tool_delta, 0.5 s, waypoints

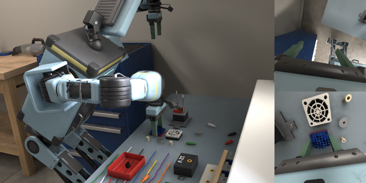R 38 584 1157, 0 100 0, -43 0 -90, 56. L 84 257 1657, 0 100 0, -33 0 -94, 110. Base. Camera 599, -3 33 94, 100 9 0

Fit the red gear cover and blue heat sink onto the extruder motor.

R500498460500500500494 B500500500
